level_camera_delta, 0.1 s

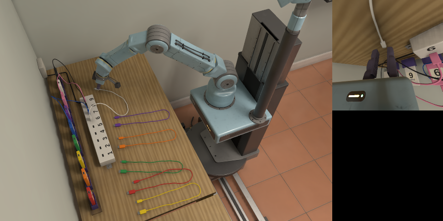R -348 1262 1092, -34 94 4, -14 -1 -99, 20. Base. Camera 1303, 0 80 60, 100 0 0

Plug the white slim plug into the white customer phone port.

R493515503500503501500 B500500500
